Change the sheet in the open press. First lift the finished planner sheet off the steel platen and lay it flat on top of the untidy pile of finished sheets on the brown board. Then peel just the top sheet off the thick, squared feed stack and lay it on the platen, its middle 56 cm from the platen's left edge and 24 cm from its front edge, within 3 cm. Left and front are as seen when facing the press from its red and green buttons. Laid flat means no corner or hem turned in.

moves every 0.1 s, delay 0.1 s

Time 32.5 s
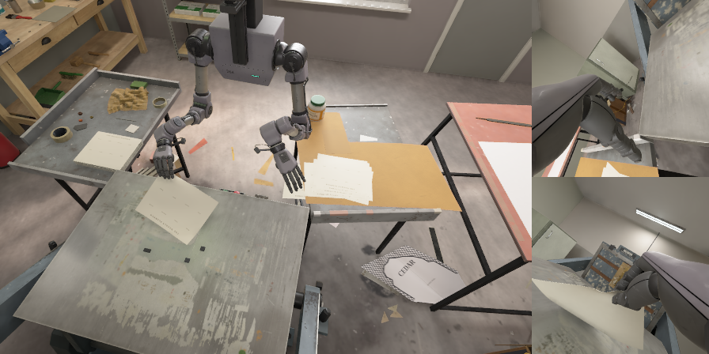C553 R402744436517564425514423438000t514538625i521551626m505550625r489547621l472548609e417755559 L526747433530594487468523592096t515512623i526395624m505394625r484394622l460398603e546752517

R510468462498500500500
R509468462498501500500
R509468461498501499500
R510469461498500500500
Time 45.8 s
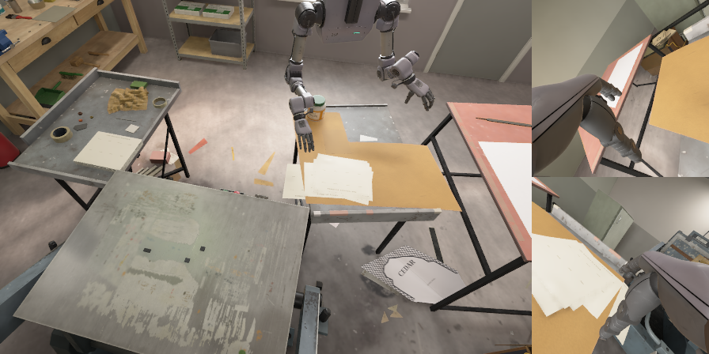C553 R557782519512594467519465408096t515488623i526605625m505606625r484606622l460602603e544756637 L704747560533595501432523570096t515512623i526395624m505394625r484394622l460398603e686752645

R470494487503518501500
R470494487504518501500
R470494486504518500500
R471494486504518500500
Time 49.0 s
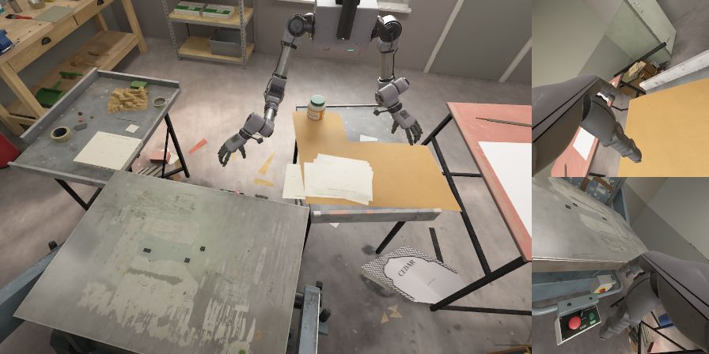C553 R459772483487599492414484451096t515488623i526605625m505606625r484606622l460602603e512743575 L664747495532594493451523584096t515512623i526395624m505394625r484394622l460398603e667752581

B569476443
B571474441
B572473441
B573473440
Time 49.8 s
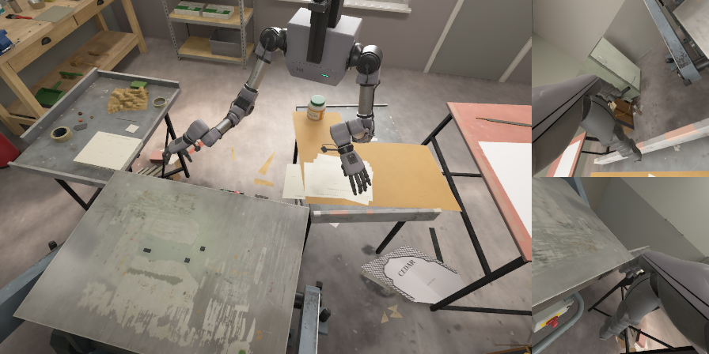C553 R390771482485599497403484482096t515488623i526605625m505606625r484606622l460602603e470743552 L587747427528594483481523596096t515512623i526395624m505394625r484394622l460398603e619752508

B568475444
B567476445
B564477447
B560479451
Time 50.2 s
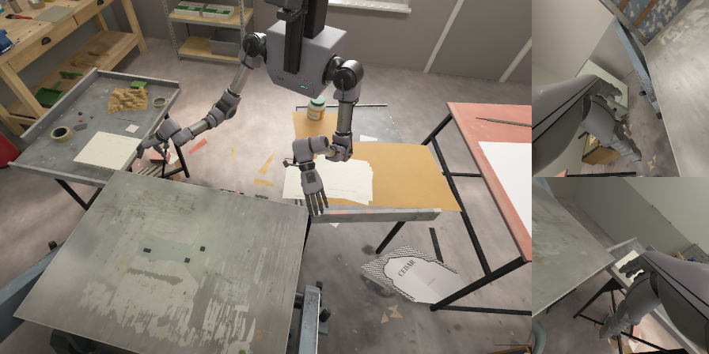C553 R357772490485599499401484498096t515488623i526605625m505606625r484606622l460602603e448743546 L543747404525594478497523597096t515512623i526395624m505394625r484394622l460398603e587752478

B557480453
B552482457
B547483461
R501501501 B543485465
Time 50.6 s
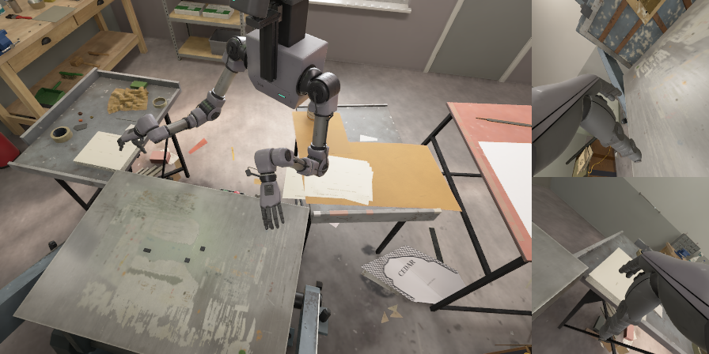C553 R331771501484599501402484511096t515488623i526605625m505606625r484606622l460602603e428743544 L503747390521594475510523597096t515512623i526395624m505394625r484394622l460398603e557752458

B537488470
B533490474
B527491478
B520493484
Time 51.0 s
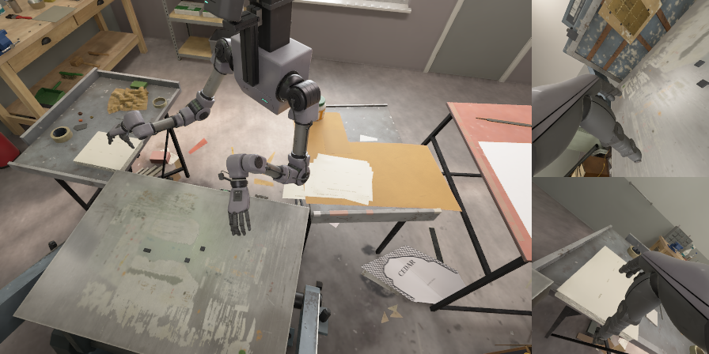C553 R312771511485599503403484521096t515488623i526605625m505606625r484606622l460602603e413743545 L473747384519594473520523595096t515512623i526395624m505394625r484394622l460398603e532752445

B514495488
B508498493
hold
hold
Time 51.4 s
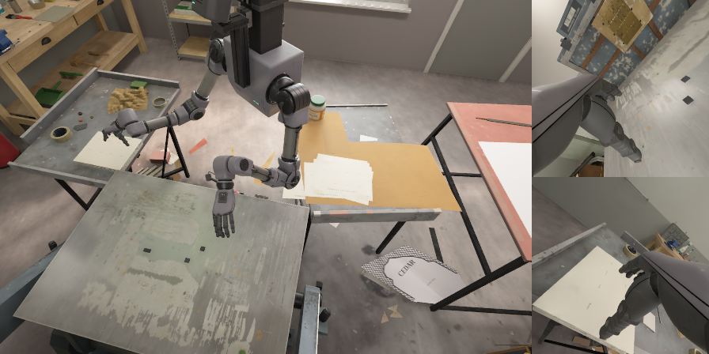C553 R307771515485599504404484524096t515488623i526605625m505606625r484606622l460602603e410743545 L464747383518595473523523595096t515512623i526395624m505394625r484394622l460398603e526752443

hold
hold
hold
hold
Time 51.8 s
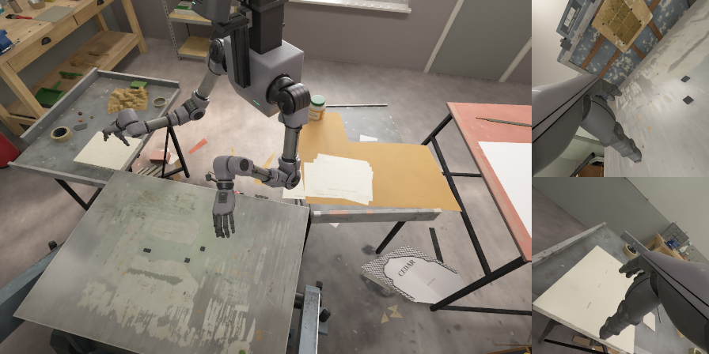C553 R308771515485599504404484524096t515488623i526605625m505606625r484606622l460602603e410743545 L464747383518595473523523595096t515512623i526395624m505394625r484394622l460398603e526752443

hold
Rt500494498i501510495m500511498r498515494l498508495
Rt499486494r498517493l498509494
Rm500509498r498517492l498508494
Rr498516490l499504496
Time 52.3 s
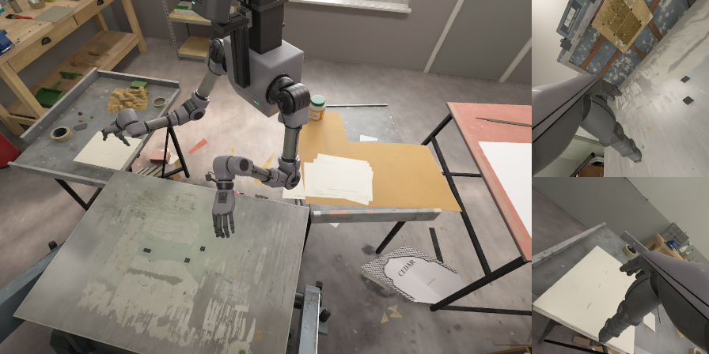C553 R307771515485599504404484524096t514482621i526610622m505615624r483619617l459609599e410743545 L464747383518595473523523595096t515512623i526395624m505394625r484394622l460398603e526752443

Rm500501500r499512491
hold
hold
Rl499503497
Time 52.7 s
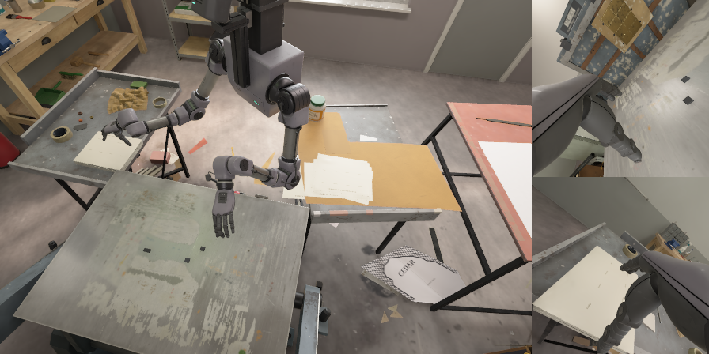C553 R307771515485599504404484524096t514474617i527611622m505618623r481635607l458610598e410743545 L464747383518595473523523595096t515512623i526395624m505394625r484394622l460398603e526752443

hold
hold
R497516501
R494532503
R494540504
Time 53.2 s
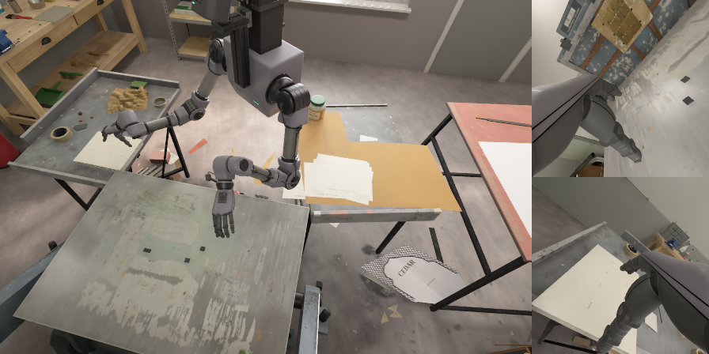C553 R307776515485599504404485524096t514474617i527611622m505618623r481635606l458610598e410743545 L464747383518595473523523595096t515512623i526395624m505394625r484394622l460398603e526752443

R494539503500500501500
R494533502
R496526501
R498519501
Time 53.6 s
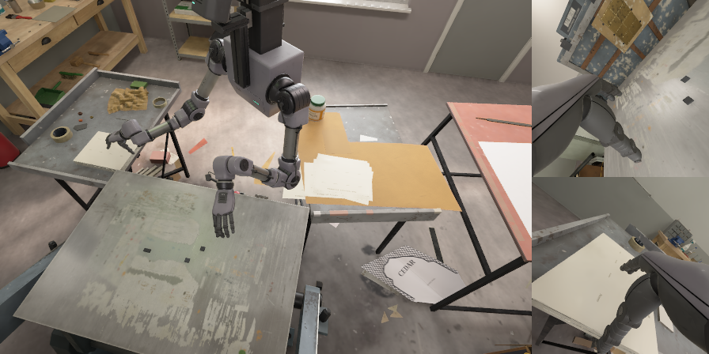C553 R304790517484599504404484524096t514474617i527611622m505618623r481635606l458610597e410743543 L464747383518595473523523595096t515512623i526395624m505394625r484394622l460398603e526752443

R500513500
R500507500
hold
hold
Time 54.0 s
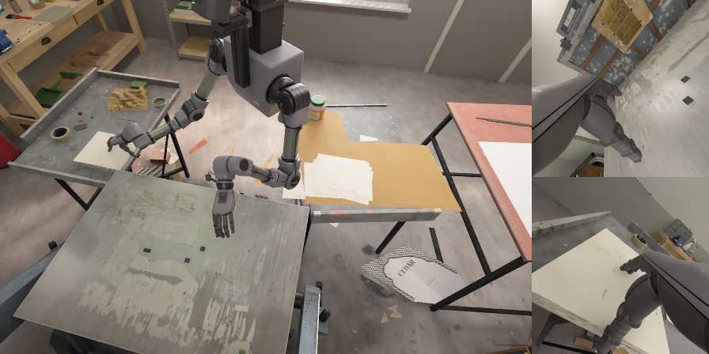C553 R304795517484599504404483524096t514474617i527612622m505618623r481635606l458610597e409742542 L464747383518595473523523595096t515512623i526395624m505394625r484394622l460398603e526752443

hold
R506501502
R512501503
R515501504
R514501504
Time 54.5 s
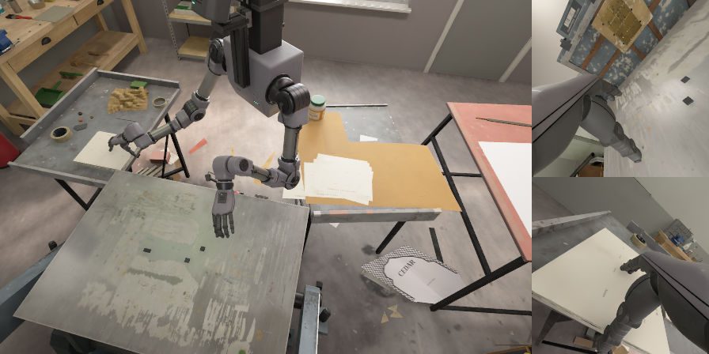C553 R307795517484599504404483524096t514474617i527612622m505619623r481635606l458611597e413745545 L464747383518595473523523595096t515512623i526395624m505394625r484394622l460398603e526752443

R509501502
hold
R500501500
hold
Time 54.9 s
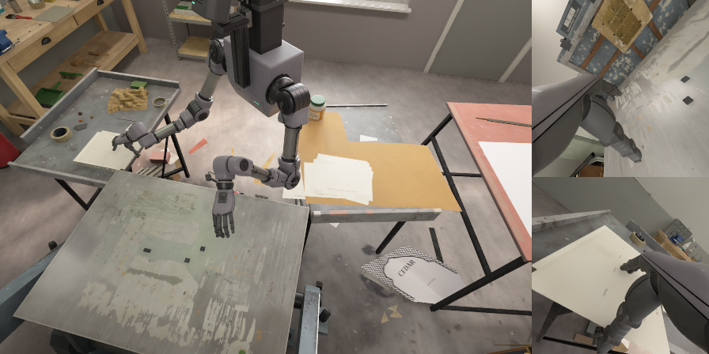C553 R309795518484599504404483524096t514474617i527612622m505619623r481635606l458611597e414746546 L464747383518595473523523595096t515512623i526395624m505394625r484394622l460398603e526752443

Ri499493503m500490502
Ri499495502m500481504
Ri498484505m500481504
Rm500482503
Ri499491503m500481502
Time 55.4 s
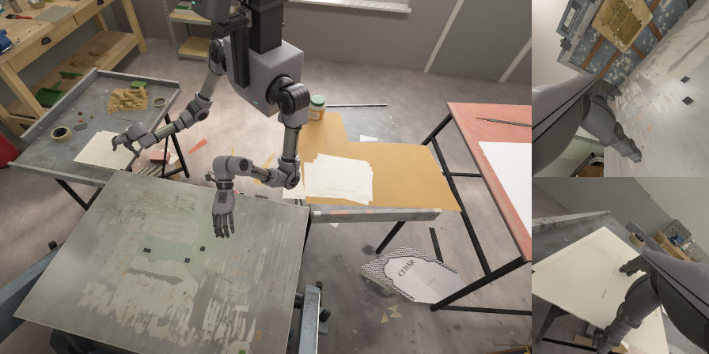C553 R309794518483598504405482524096t514473616i526603625m505608625r481635606l458611597e414746547 L464747383518595473523523595096t515512623i526395624m505394625r484394622l460398603e526752443

Ri500496501m500482501
R504506500i500496501m500482500
Rm500482500
Rm500482500
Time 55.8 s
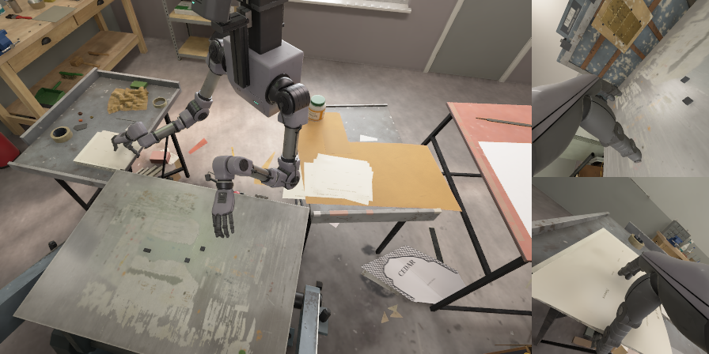C553 R309794518482598504405482524096t514472616i525598627m505599626r481635606l458611597e415746547 L464747383518595473523523595096t515512623i526395624m505394625r484394622l460398603e526752443

Rm500482499
hold
Rm500483499
Rm500485500
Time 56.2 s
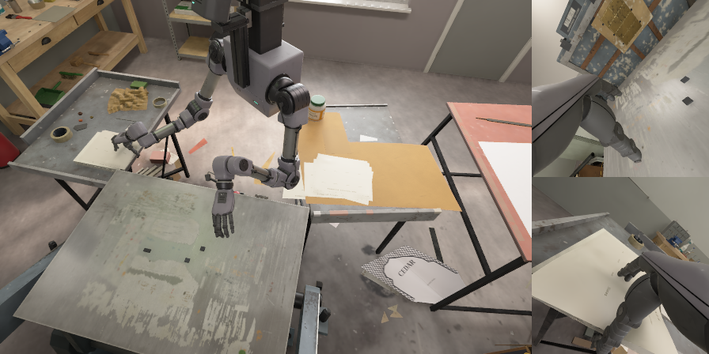C553 R309793518482598504405481524096t514472616i525596627m505594625r481635606l458611597e415746547 L464747383518595473523523595096t515512623i526395624m505394625r484394622l460398603e526752443

Rm500485500
R504507500500500498500
Rm500485500
R504507500500500499500m500485500
hold
Rm500484499
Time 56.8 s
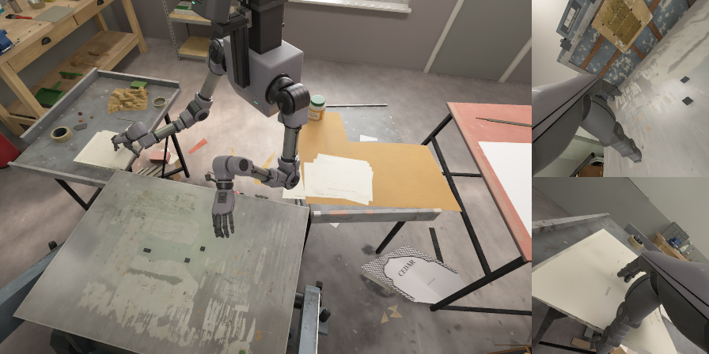C553 R309793518480598505405480523096t514472616i525595627m505592626r481635606l458611597e415746547 L464747383518595473523523595096t515512623i526395624m505394625r484394622l460398603e526752443

R504506500499500499500
hold
Ri500501500m500485499
R503505500500501499500
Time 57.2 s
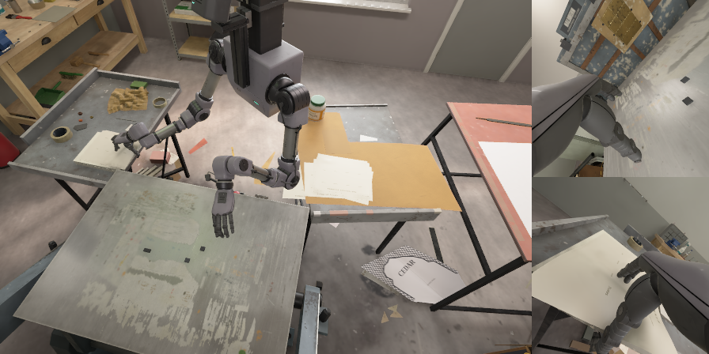C553 R309793518479598505405479523096t514473616i525594628m505590626r481635606l458612596e416747547 L464747383518595473523523595096t515512623i526395624m505394625r484394622l460398603e526752443

Ri500501500m500485499
R503505500500500499500i500499500
R503504501500500499500i500499500
R503504501500500500500i500498500
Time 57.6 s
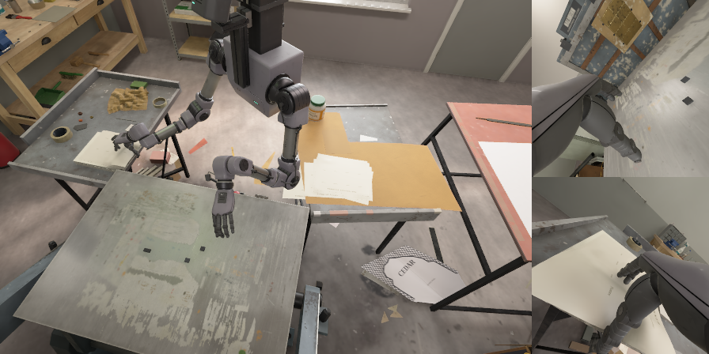C553 R309793518478597505405478523096t514473616i525594628m505587626r481635606l458612596e416747547 L464747383518595473523523595096t515512623i526395624m505394625r484394622l460398603e526752443

Ri500496500
Ri500495500
Ri499494500
Ri499494500
Ri499494500
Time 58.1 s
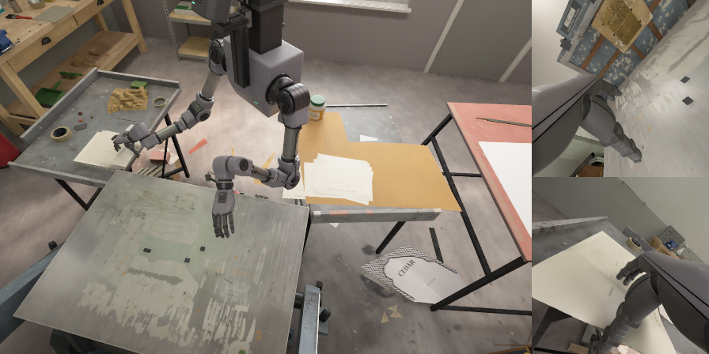C553 R309793518477597506406476523096t514473616i524587628m505584626r481635606l458612596e416747547 L464747383518595473523523595096t515512623i526395624m505394625r484394622l460398603e526752443

Ri499494499
Ri499494499
Ri499494499
Ri499493499
Ri499493499
hold
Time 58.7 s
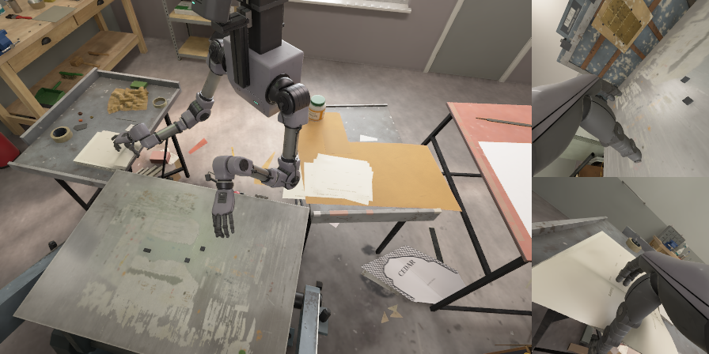C553 R309793518477597506406476523093t514473616i523580626m505582626r481635606l458612596e416747547 L464747383518595473523523595096t515512623i526395624m505394625r484394622l460398603e526752443

R502504499504501498500
R502503499508502497500
R502502498510502497500
R502502498510501497500
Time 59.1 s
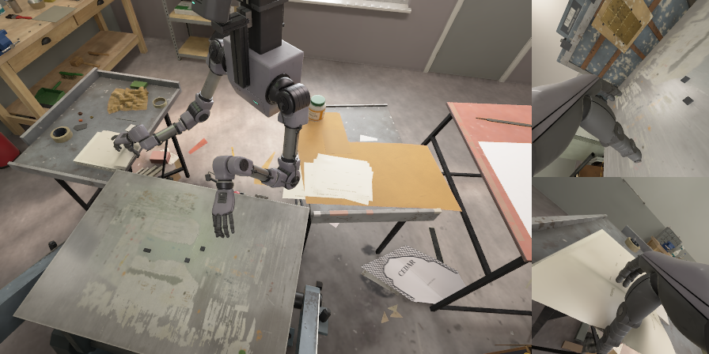C553 R309793518479597513406476523090t514473616i523579626m505578625r481635606l458612596e416746545 L464747383518595473523523595096t515512623i526395624m505394625r484394622l460398603e526752443

R501502499507501498500
hold
hold
R501502501
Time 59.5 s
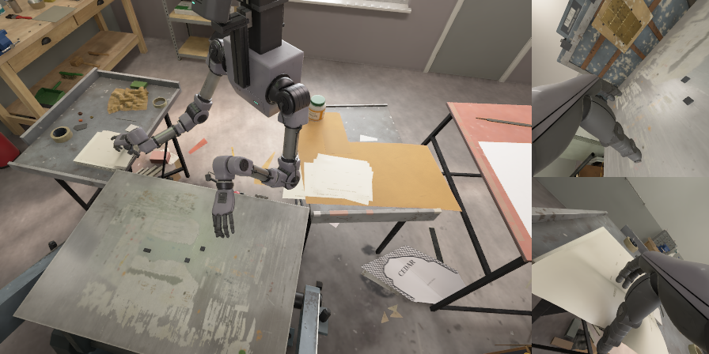C553 R309793518480596521406476522089t514473616i523579626m505575625r481635606l458612596e414745541 L464747383518595473523523595096t515512623i526395624m505394625r484394622l460398603e526752443

hold
Rt516495497i500505499
Rt519495496
Rt519496496
Rt520499496
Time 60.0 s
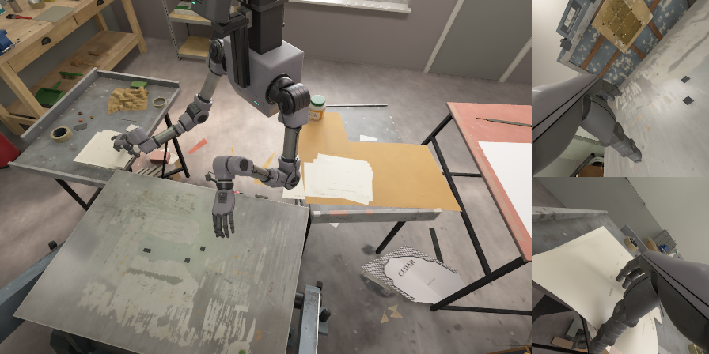C553 R310793518480596521405476522096t527468614i524583625m505576625r481635606l458612596e414745541 L464747383518595473523523595096t515512623i526395624m505394625r484394622l460398603e526752443

Rt520501496
Rt519501495
Rt519502493
Rt518502492
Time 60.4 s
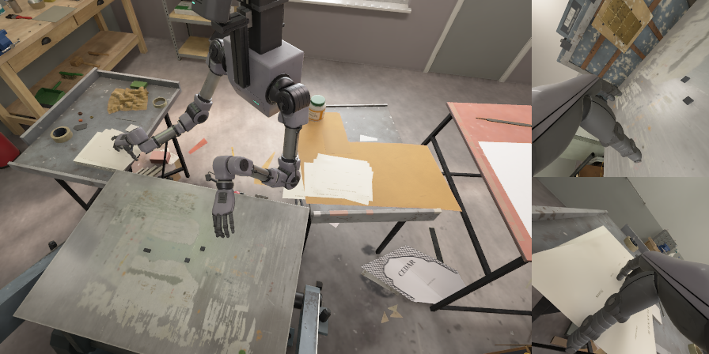C553 R310793518481596521405476522096t552467608i524585625m505575625r481635606l458612596e414745541 L464747383518595473523523595096t515512623i526395624m505394625r484394622l460398603e526752443

Rt518503492
Rt513503494
hold
hold
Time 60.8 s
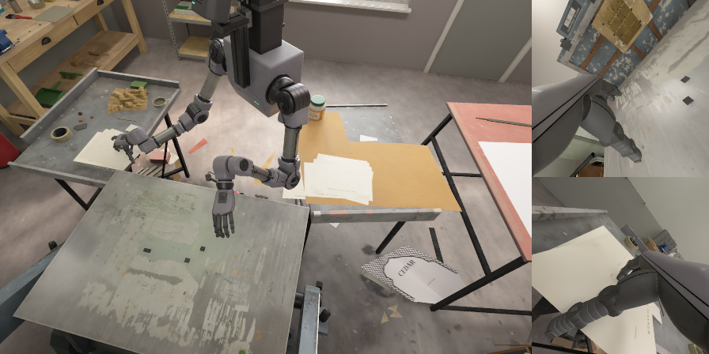C553 R310793518481596521405476522093t574472599i524585625m505575625r481635606l458612596e414745541 L464747383518595473523523595096t515512623i526395624m505394625r484394622l460398603e526752443

hold
hold
R496501501
R492502503
R489502503
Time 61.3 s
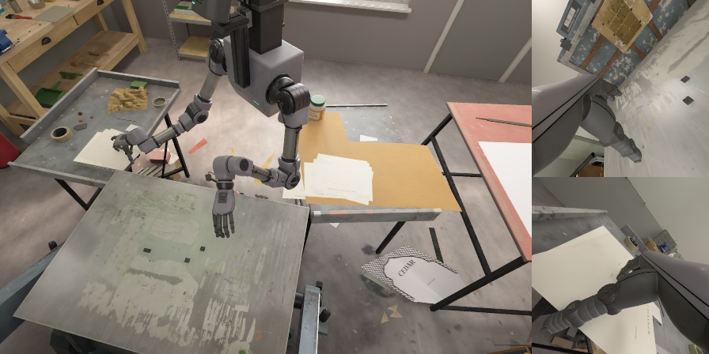C553 R308793518480596521405476522092t577472597i524584625m505575625r481635606l458612596e413744540 L464747383518595473523523595096t515512623i526395624m505394625r484394622l460398603e526752443

R489502504
R492502503
R496499502
R499488501
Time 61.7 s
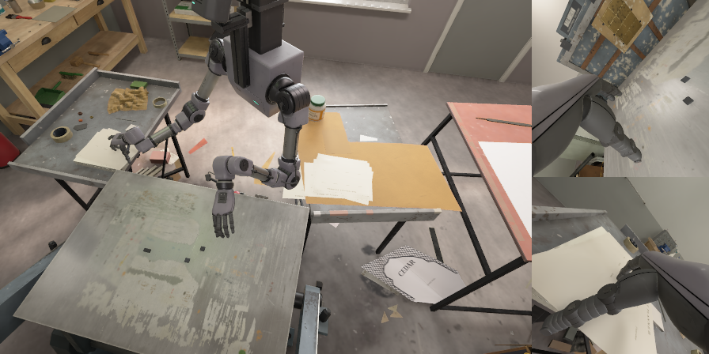C553 R305793519480596521405476522092t577472597i524584625m505575625r481635606l458612596e410743540 L464747383518595473523523595096t515512623i526395624m505394625r484394622l460398603e526752443

R500478500
R499481500
hold
hold
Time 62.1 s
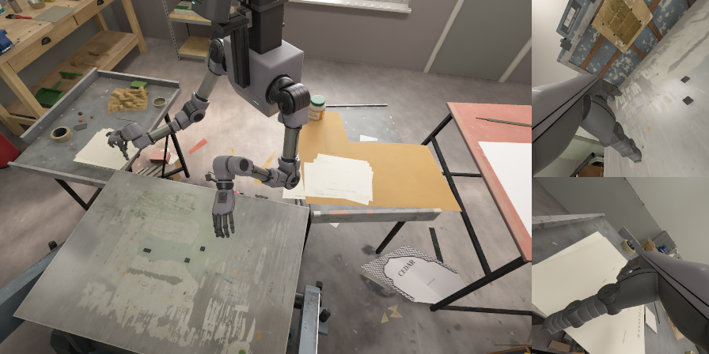C553 R305787519481596521405476522093t577472597i524584625m505575625r481635606l458612596e410743541 L464747383518595473523523595096t515512623i526395624m505394625r484394622l460398603e526752443

hold
R515498505499496503500t469506519i500496500m500497500r503468516l503488508
R530497509497492506500t438523527i499492500r504464516l503485510
R542498514497490507500t446526521i499490500r503469510l503486508
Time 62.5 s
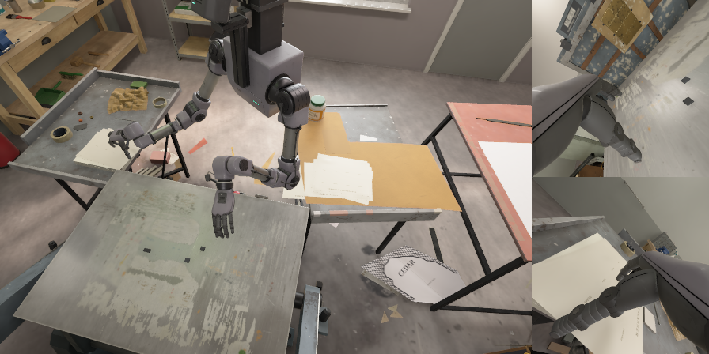C553 R308786520477596519405474519088t558474610i524582625m505574625r483617617l460604602e412744543 L464747382518595473523523595096t515512623i526395624m505394625r484394622l460398603e526752443

R541498513497490507500t471521507i500495500r501484502l502492504
R538495511496489508500t492513501i500496500r501489500l502492503
R538496511496489507500t498510500r501490500l502492503
R539497513496490507500t499510500r501490500l502491502
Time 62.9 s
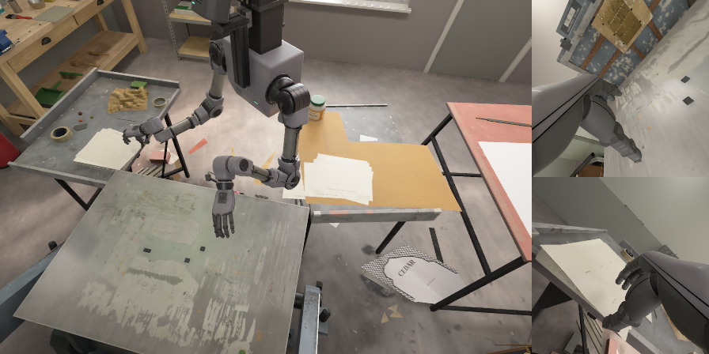C553 R326785526464593508407463505054t515503624i523573625m505572625r485590622l463589609e434753565 L464747383518595473523523595096t515512623i526395624m505394625r484394622l460398603e526752443

R538497512496490507500t500510500r501490500l502491501
R538497512496490507500t500510500r501489500l502490500
R536498511497490507500t500511500r501490500l502491499
R523499508498494504500t500504500i500498500m500499500r500495500
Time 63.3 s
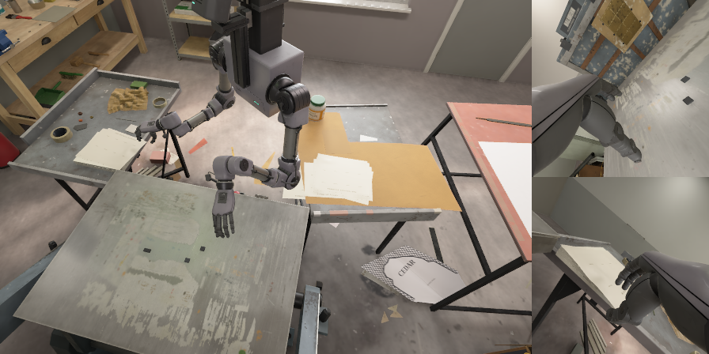C553 R341783530454589498411454494041t515516624i523573625m505572625r487576622l466576610e449751583 L464747383518595473523523595096t515512623i526395624m505394625r484394622l460398603e526752443

Rt501516498i499490499m500495499r500497500
Rt500501500i500500501m500501500
R499500499t500501500i500502500m500501500
R499502501500500501500t500496501i500505501m500503501
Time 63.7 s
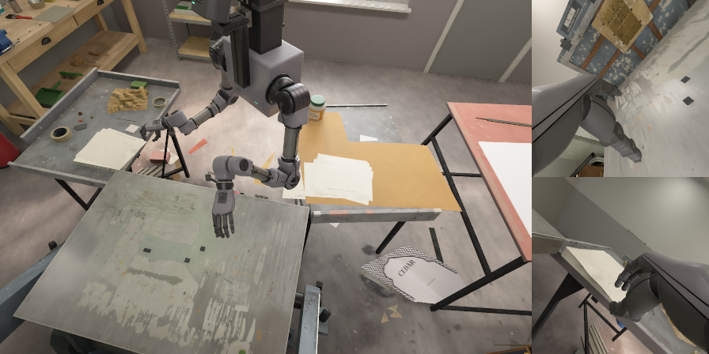C553 R343783531453588496412453493031t515523624i522569625m505571625r487573622l466574609e451750586 L464747383518595473523523595096t515512623i526395624m505394625r484394622l460398603e526752443

R492507500499501508500i500502500
R485513498499501515500
R485515497499500515500
R488513497499499512500
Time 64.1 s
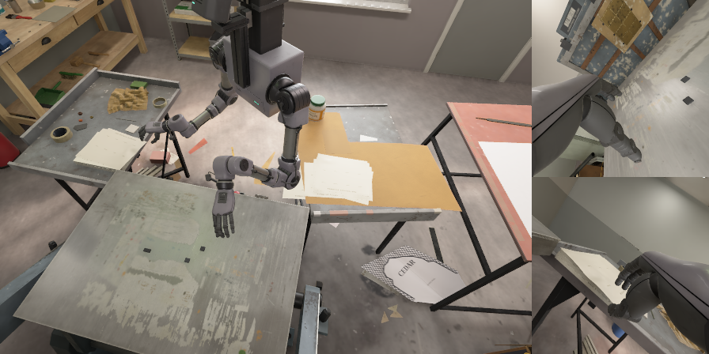C553 R339786531442581496419442494036t515521624i523572625m505573625r487573622l466574609e449751585 L464747383518595473523523595096t515512623i526395624m505394625r484394622l460398603e526752443

R490510499499500510500
R490509499499500510500
R487510498499500511500
R484511498499500512500
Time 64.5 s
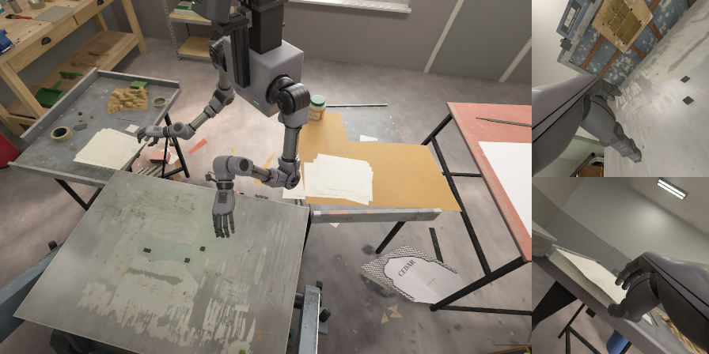C553 R334790530430572496429430495036t515521624i523572625m505573625r487573622l466574609e445750584 L464747383518595473523523595096t515512623i526395624m505394625r484394622l460398603e526752443

R483509498499500510500
R485507498499499507500
R491503499499499504500
hold
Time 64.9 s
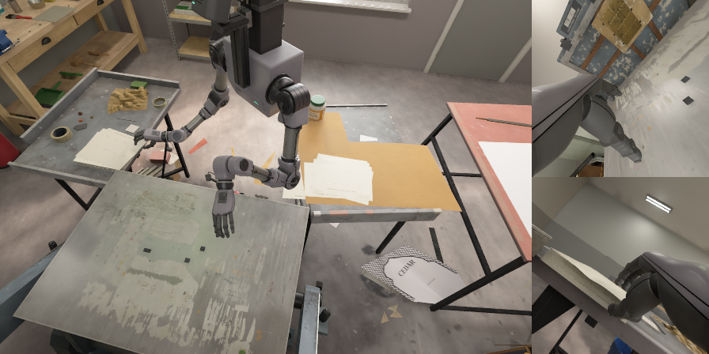C553 R327793529422562494438421496036t515521624i523572625m505573625r487573622l466574609e438751580 L464747383518595473523523595096t515512623i526395624m505394625r484394622l460398603e526752443

R500500500500500500500
hold
Rt500502500i500498500m500498500r500498500l500498500
R500499500t500506500i500495500m500495500r500495500l501495500
Rm500495500r500495500l501495500
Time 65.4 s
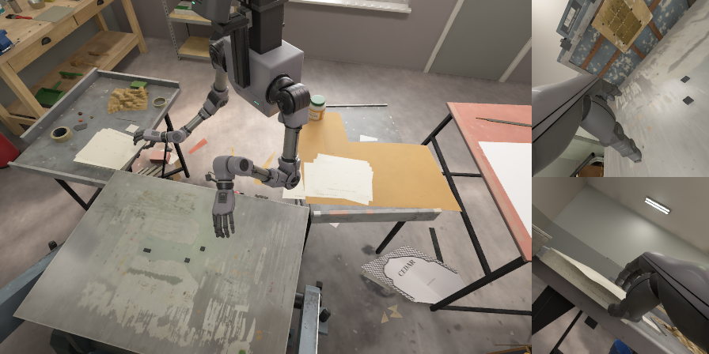C553 R327793529421561494439421496034t515522624i523571625m505571625r487572622l467572609e436751579 L464747383518595473523523595096t515512623i526395624m505394625r484394622l460398603e526752443

R500499500t500505500i500495500m500495500r500495500l501495500
R500498500t500504500i500495500m500495500r500495500l501495500
Rt500504500i500495500m500495500r500495500l501496500
R500499500t500504500i499495500m500494500r500495500l501496500
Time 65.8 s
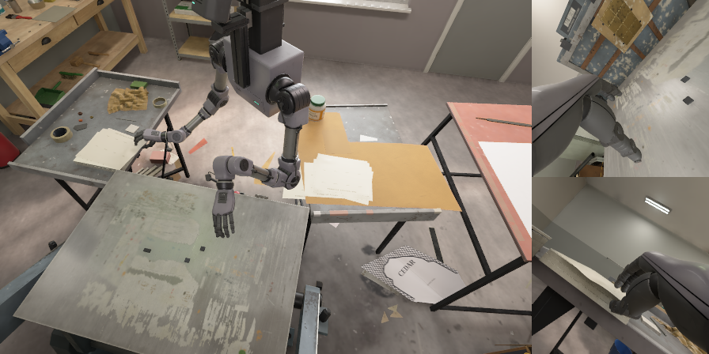C553 R327793529421561494439421496022t515528624i522565625m505565626r488566622l468566609e437751580 L464747383518595473523523595096t515512623i526395624m505394625r484394622l460398603e526752443

R500499500t500504500i499495500m500494500r500495500l501496500
R500498500t500505500i499495500m500494500r500495500l501496500
R500498500t500505500i499494500m500494500r500495500l501496500
Rt500505500i499494500m500494500r500495500l501496500
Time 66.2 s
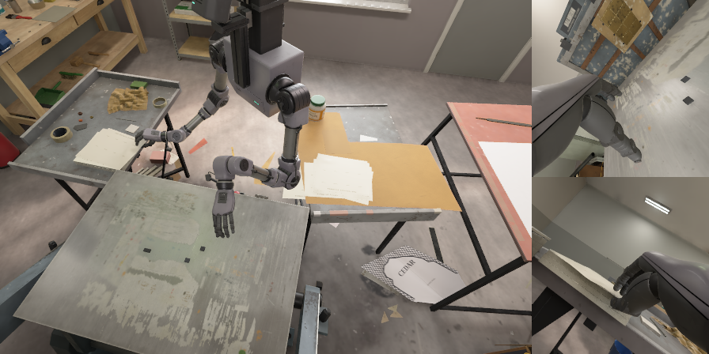C553 R327792529421561494439421496010t515533625i521559626m505558626r488559622l469561609e437750580 L464747383518595473523523595096t515512623i526395624m505394625r484394622l460398603e526752443

R500499500t500505500i499494500m500494500r500495500l501496500
R500499500t500505500i499494500m500494500r500495500l501496500
R500498500t500506499i499493498m500494499r500494500l501495500
Rt500507499r501494500l501495500
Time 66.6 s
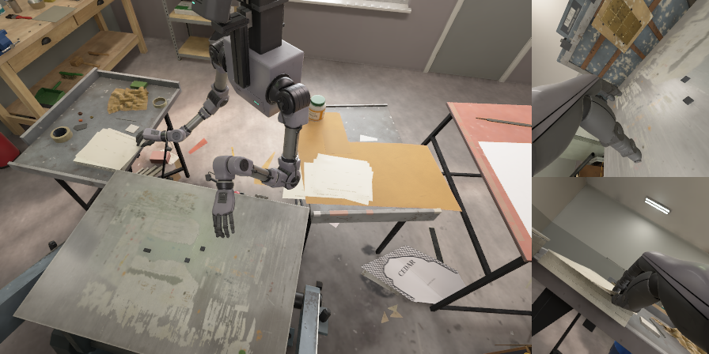C553 R327792529421561494439421496000t515538625i521552626m505551627r489552622l470555609e437750580 L464747383518595473523523595096t515512623i526395624m505394625r484394622l460398603e526752443

Rt500506498i500496499m500496498l501494500
R500500500t501513496i499494498m500495497
Rt502518494i499491497m500493497
Rt502519493i499490496
